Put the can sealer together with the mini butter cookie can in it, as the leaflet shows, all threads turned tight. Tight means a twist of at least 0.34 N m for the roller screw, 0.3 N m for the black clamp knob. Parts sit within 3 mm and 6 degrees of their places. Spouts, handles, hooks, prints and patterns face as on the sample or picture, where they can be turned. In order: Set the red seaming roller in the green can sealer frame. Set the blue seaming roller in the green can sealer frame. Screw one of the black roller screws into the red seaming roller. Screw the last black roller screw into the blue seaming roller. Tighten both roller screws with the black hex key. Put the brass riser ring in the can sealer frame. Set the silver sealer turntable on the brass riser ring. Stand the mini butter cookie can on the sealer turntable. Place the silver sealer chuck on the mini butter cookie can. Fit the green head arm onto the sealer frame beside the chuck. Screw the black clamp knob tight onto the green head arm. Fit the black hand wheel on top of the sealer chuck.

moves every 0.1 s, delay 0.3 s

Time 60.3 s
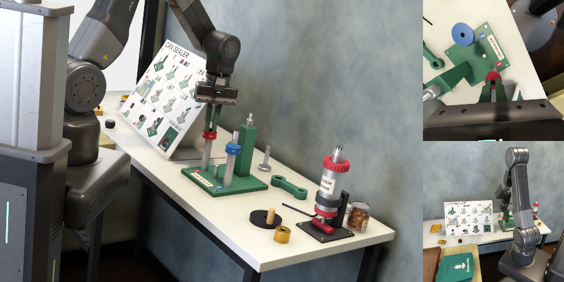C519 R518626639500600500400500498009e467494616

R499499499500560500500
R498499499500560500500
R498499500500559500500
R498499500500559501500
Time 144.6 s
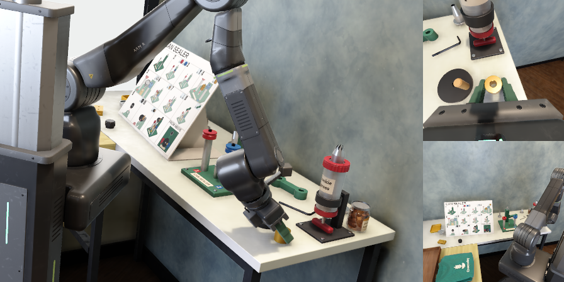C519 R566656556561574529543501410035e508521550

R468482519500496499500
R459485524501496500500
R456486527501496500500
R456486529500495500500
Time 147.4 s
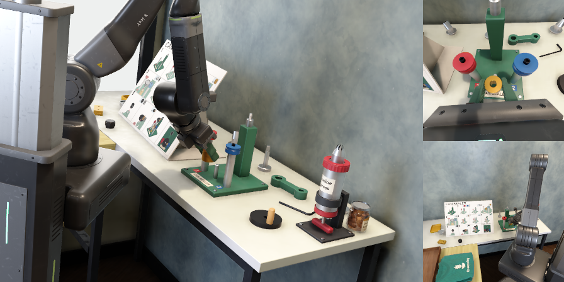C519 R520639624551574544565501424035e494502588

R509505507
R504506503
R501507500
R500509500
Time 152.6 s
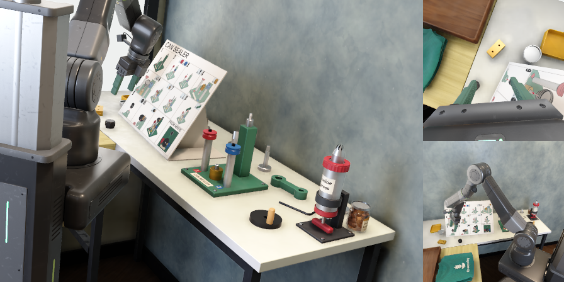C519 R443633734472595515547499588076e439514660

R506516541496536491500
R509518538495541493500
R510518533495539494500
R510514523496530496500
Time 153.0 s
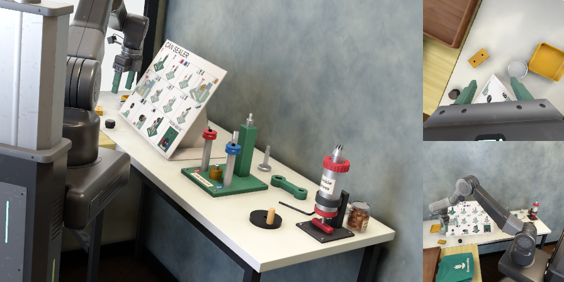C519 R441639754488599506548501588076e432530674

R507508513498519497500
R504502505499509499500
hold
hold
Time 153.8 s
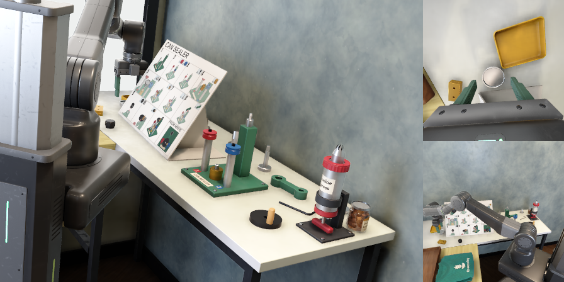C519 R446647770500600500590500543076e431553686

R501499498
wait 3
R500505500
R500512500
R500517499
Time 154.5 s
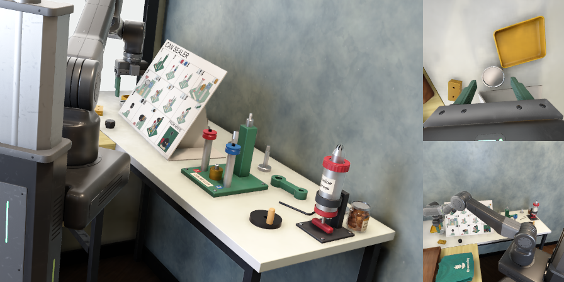C519 R446647770500600500590500543076e431552685

R500518499501500500500
R500515499
R500511499
R500506499
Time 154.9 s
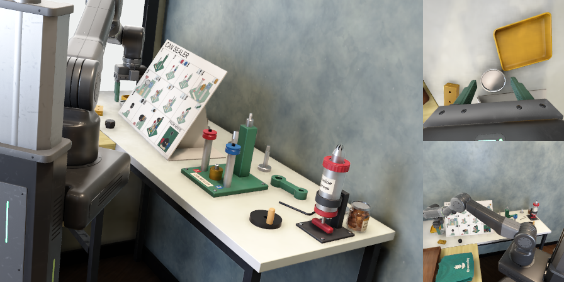C519 R446653770500600500590500543076e431555686

hold
hold
hold
R500499499500500500460
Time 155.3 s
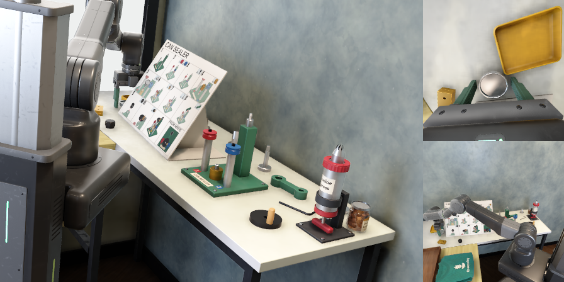C519 R446658770500600500590500543076e431558687

R500499499500500500460
R500499499500500500460
R501499499
R501499499500500500460
R501499499500500500490
R500496499500500500490
R500489499500500500490
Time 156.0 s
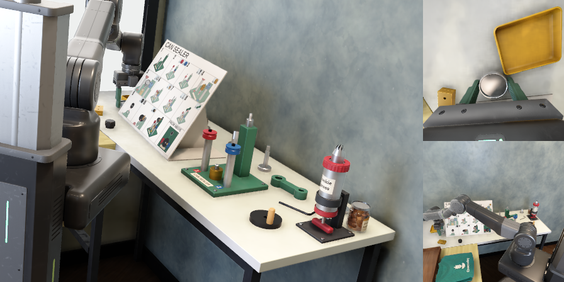C519 R446657770500600500590500543059e431558687

R497479494
R492469486500501500500
R486461479500502500500
R482458473500503500500
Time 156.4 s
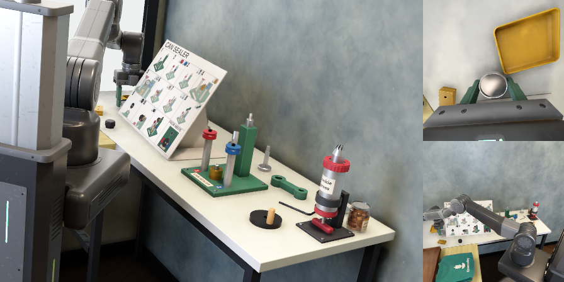C519 R446656770500600500590500543059e431557687

R481458469500503500500
R483459467500503500500
R488462463500503500500
R493466458499504501500
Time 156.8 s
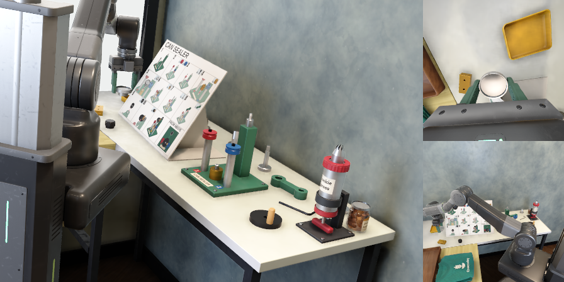C519 R441640762500600501591499541059e428540679

R501472453499504501500
R510480450500503500500
R517489449500503500500
R521495449499503500500
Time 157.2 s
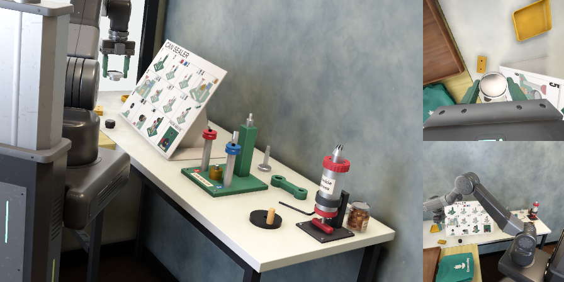C519 R435624746500600501593499536059e425520665

R523498450499503500500
R524499450499503500500
R525499450500503500500
R525499450500503500500
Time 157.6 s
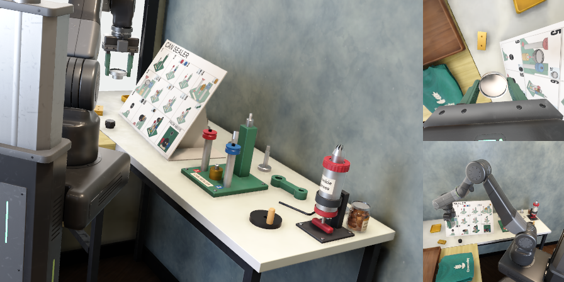C519 R441619724500600501595500531059e429505650

R524499450499503500500
R524499450499503499500
R524499451500503499500
R524499450500503500500
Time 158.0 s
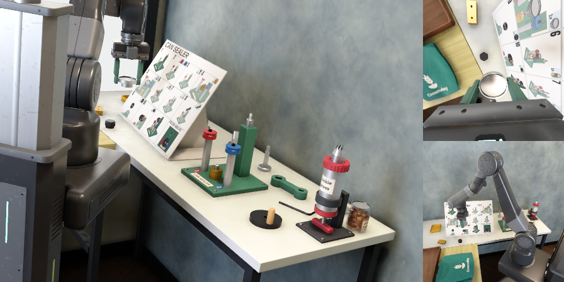C519 R452619703500600501596500527059e434497637

R524500450500503500500
R524500450499503500500
R524500450499502500500
R524500451500502499500
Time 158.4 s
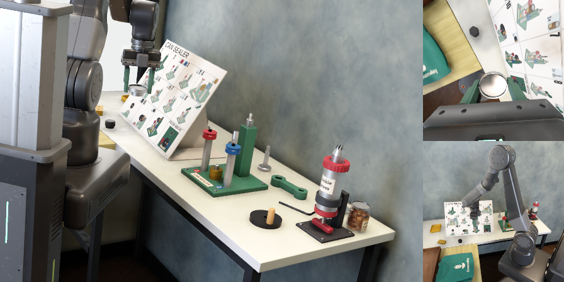C519 R462619681500600501597500523059e438491625

R525501452500503499500
R528504454499503500500
R531507456499503500500
R534511459500504499500
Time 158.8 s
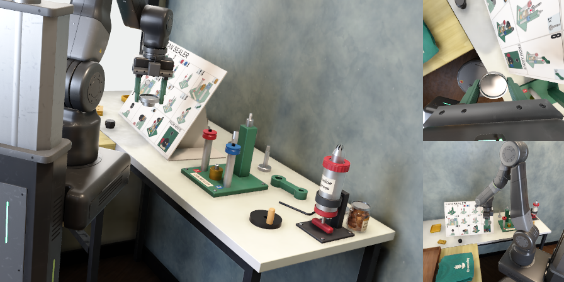C519 R473619660500600501598500519059e441487613

R537514462499504499500
R539518467499503500500
R541522472499503500500
R543524476500503499500
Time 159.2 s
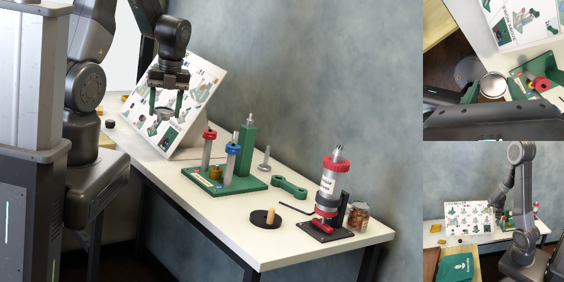C519 R486622640500600501599500514059e447486608

R542525481500503499500
R540526486500503499500
R532522491499502499500
R521515495
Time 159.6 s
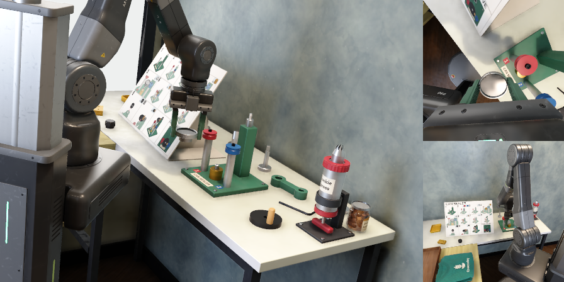C519 R504631627499600501600500509059e463491612

R511508498
hold
hold
hold
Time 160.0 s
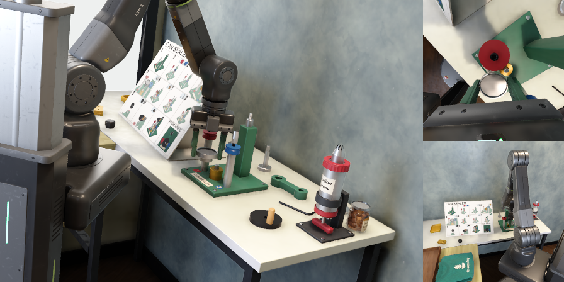C519 R518641623500600500600500506059e478498616

hold
hold
R499500501
R498500501
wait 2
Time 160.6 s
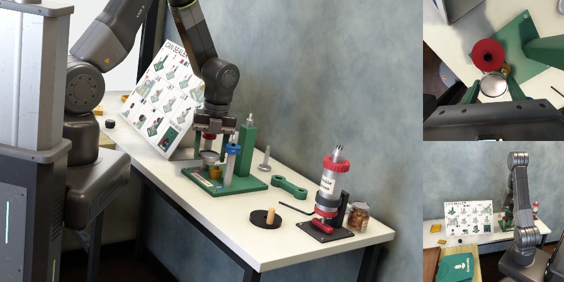C519 R519641623500600500600500506059e479499616

hold
R504499503
R509499506
R514500509
R515501510
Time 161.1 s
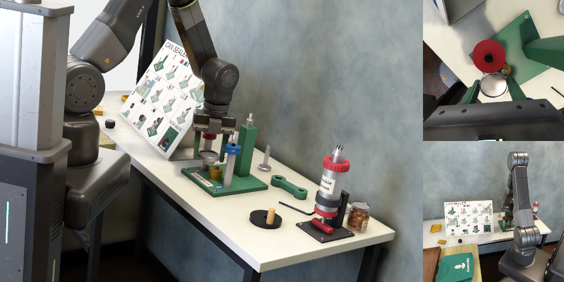C519 R519642623500600500600500506059e479499616

R510503507
R504506503
R500507501
R499508500
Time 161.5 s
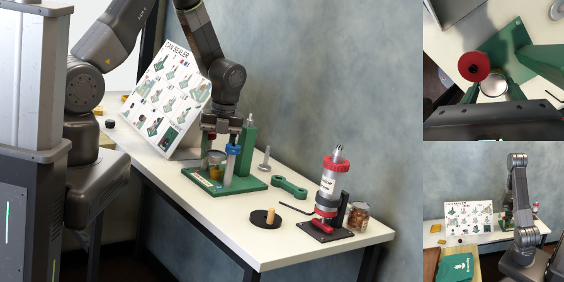C519 R524642627500600500600500506059e482501618

R499507500
R499506500
R499503500
hold
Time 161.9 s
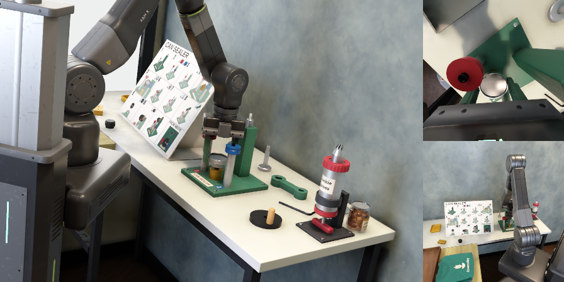C519 R525645628500600500600500506059e485503620

hold
R499500499501500500510
R499500499501500500506
hold
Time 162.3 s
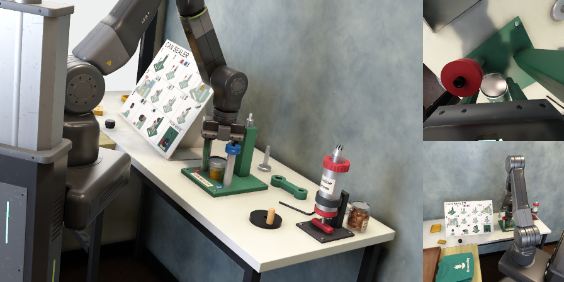C519 R525647628500600500600500506059e486505621

hold
hold
hold
hold
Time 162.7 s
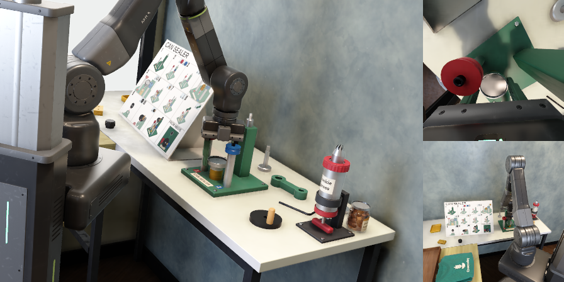C519 R525647628500600501600500506065e486504621

hold
R499493500
R500485500500501500503
R503474500502502500500
R510467499505503500500
R523465497512507500500
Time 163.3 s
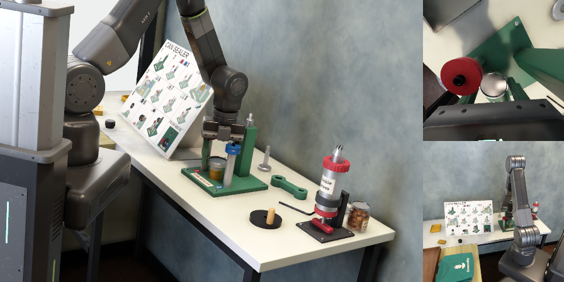C519 R525646628500600501600500506065e485504620

R535466497518511500500
R542468496521512499500
R544469496522513497500
R546473493522513496500
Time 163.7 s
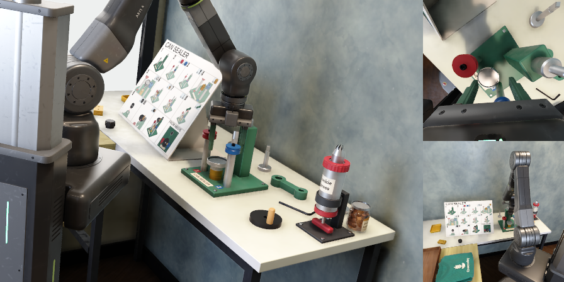C519 R531633627500600510600500500068e480498611

R548478489519513496500
R550488483506514499500
R548497478492515503500
R546505475486514505500
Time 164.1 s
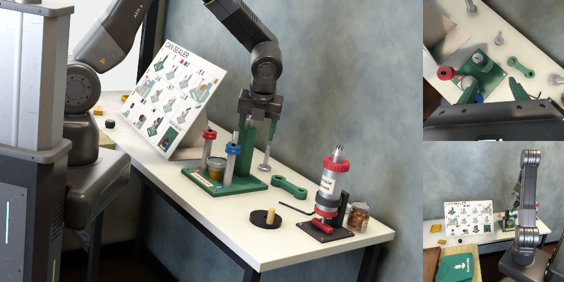C519 R550620625509591540598500480068e483497599

R545510473485514505500
R544514470485515506500
R543516470486515507500
R541517469486515508500
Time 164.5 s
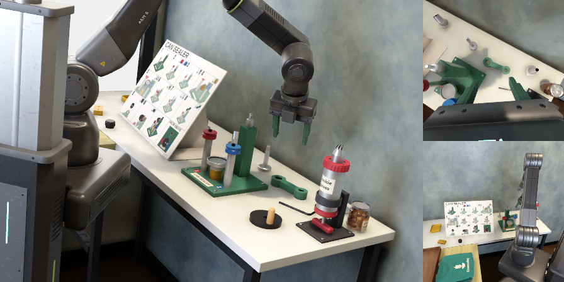C519 R572618616514593535592501460068e493502597

R539518468487515508500
R538520468493515504500
R537521469500515499500
R533520471503515496500
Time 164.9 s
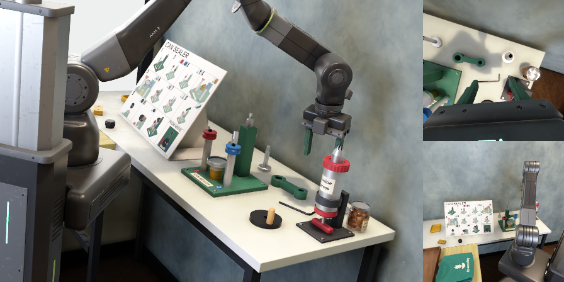C519 R591625603509599513581501441068e508515598

R527519474503513496500
R519514481502509497500
R511508489501505497500
R505503495
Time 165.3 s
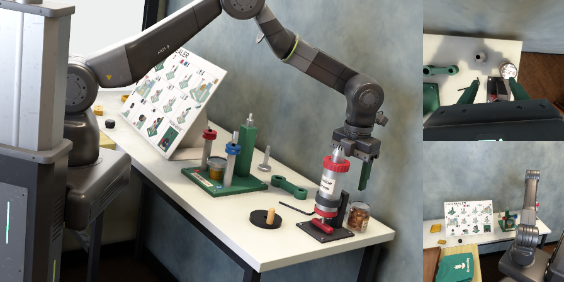C519 R607634589508599508565500424068e521530593

hold
hold
hold
hold
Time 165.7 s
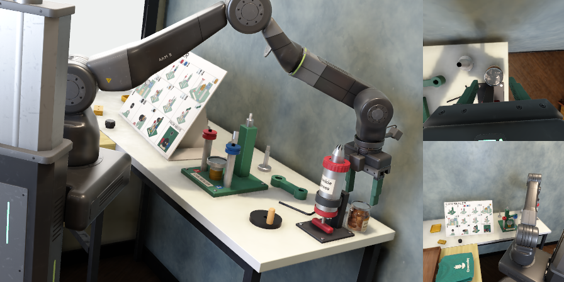C519 R613638584513599509558500419068e525536590

R499503501
R500508502
R502515502
R503518502
R501517502
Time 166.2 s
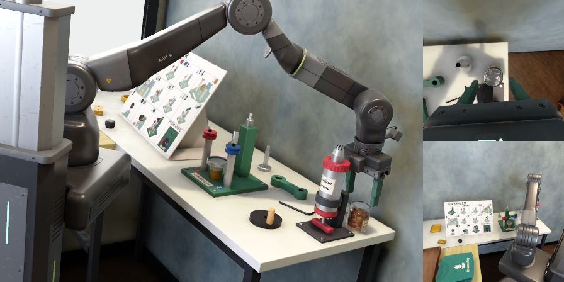C519 R614639584513599509558500419068e525536590

R500513502
R500510501
R500508500
R499504500
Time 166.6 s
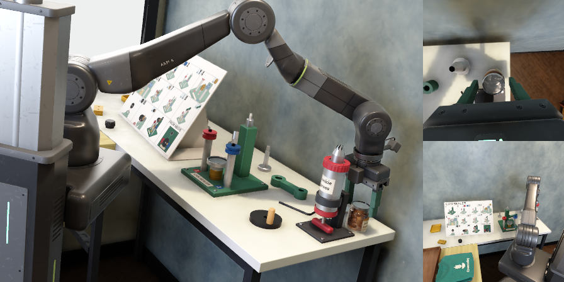C519 R615647585513599509558500419068e528541591

hold
R499499500
hold
R499499500500500500497
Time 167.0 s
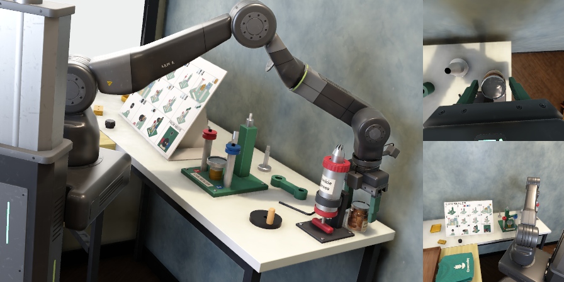C519 R615650585513599509558500419068e529543591

R499499500500500500496
hold
R499499500500500500497
hold
R499499500500500500497
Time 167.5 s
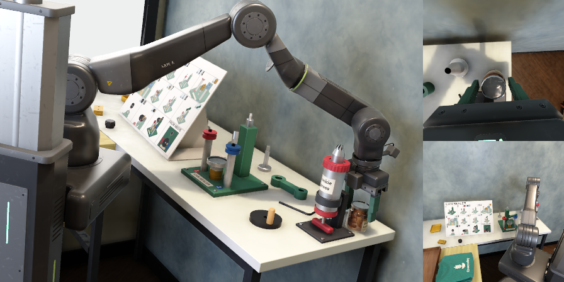C519 R615650585513599509558500419064e529543591

hold
R499499500500500500497
hold
R499500500500500500497
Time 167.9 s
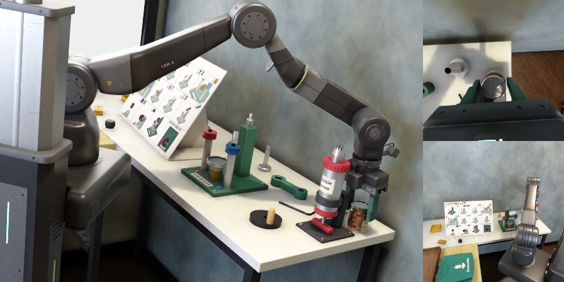C519 R615650585513599509558500419059e529543591

hold
R499499500500500500497
hold
hold
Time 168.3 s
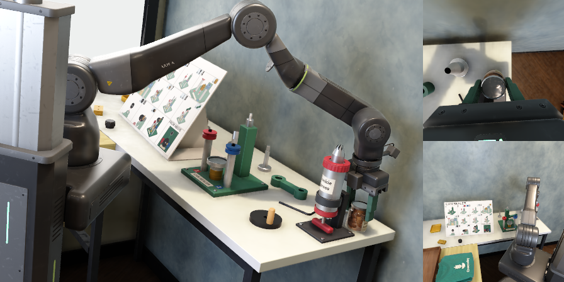C519 R615650585512599509558500419053e529543591

R499497500
R499492501
R497485503500499499500
R491477511501489498500
R483471521502477498500
R477468530503468498500
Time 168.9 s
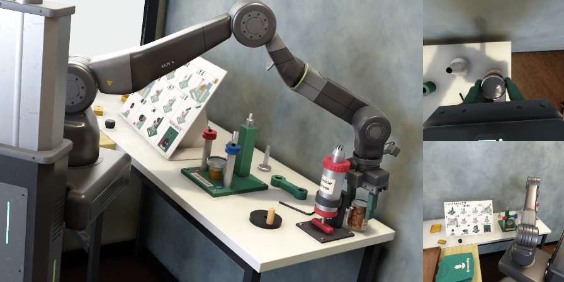C519 R615648585512599509558500419052e529542591

R472468535503463498500
R468468537504461498500
R465468537504460499500
R462470533504460500500
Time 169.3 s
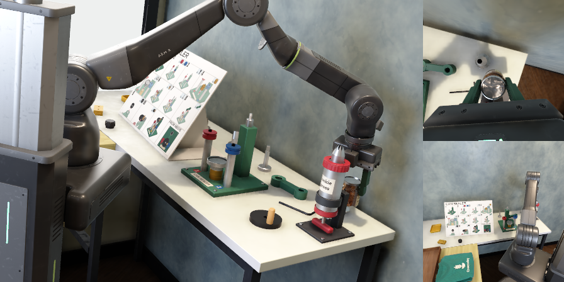C519 R607636595511598517584500446052e522532593

R458473528503460500500
R453476522500460500500
R451479516496460500500
R449482510494460498500
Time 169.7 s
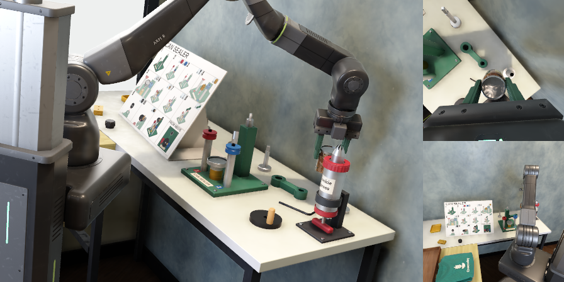C519 R592623610500597525600499503052e513520597

R447484506493460496500
R445485504493459495500
R446486503494457494500
R447486503495456492500
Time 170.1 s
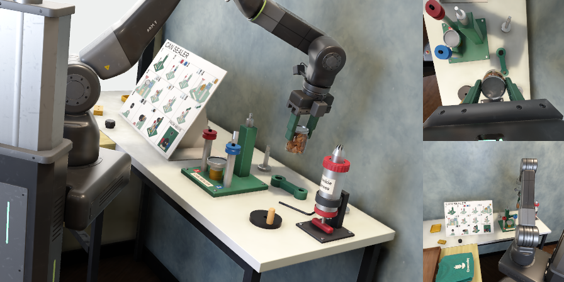C519 R571615616490598516581499559052e500509602

R448486504497455491500
R449487505499454490500
R452491505500453491500
R457497506501453493500
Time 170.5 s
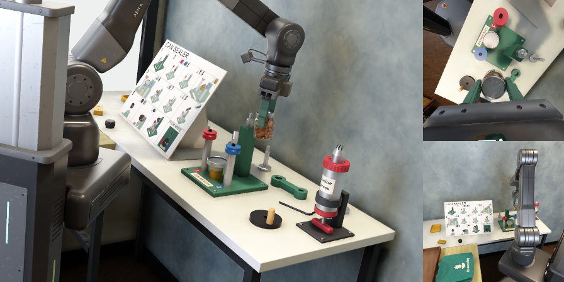C519 R548609618496600502528499596052e480496604

R463504506501453495500
R469511505500454499500
R475517504497456503500
R481524503493457506500
